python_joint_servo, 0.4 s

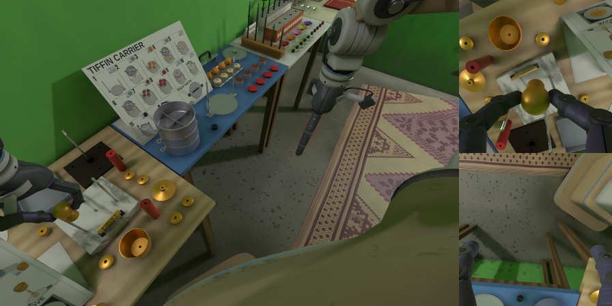R joints 133 62 -128 127 -78 14 30, 301 -386 229, 0 1 -100, -50 87 1, 126, tips 0 -74 146, 0 74 147. L joints 113 22 -113 104 -71 16 87, 383 191 210, -1 0 -100, -11 99 0, 26, tips 0 22 146, 0 -21 146. Torso joints 512. Base. Camera 85 -36 622, 52 -28 -81, -48 -88 0
right.servo_j([2.314, 1.084, -2.242, 2.210, -1.368, 0.251, 0.524])
right.gripper.move(0.126)
right.move_thumb(0.000, -0.074, 0.146)
right.move_index(0.000, 0.074, 0.147)
left.servo_j([1.972, 0.385, -1.978, 1.819, -1.237, 0.288, 1.516])
left.gripper.move(0.026)
left.move_thumb(0.000, 0.022, 0.146)
left.move_index(0.000, -0.021, 0.146)
torso.move(0.512)
base.move(0.000, 0.000, 0.000)

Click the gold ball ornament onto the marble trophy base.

right.servo_j([2.315, 1.085, -2.242, 2.212, -1.369, 0.251, 0.525])
left.servo_j([1.834, 0.278, -2.030, 1.389, -1.227, 0.299, 1.620])
left.gripper.move(0.011)
left.move_thumb(0.000, 0.013, 0.143)
left.move_index(0.000, -0.007, 0.142)
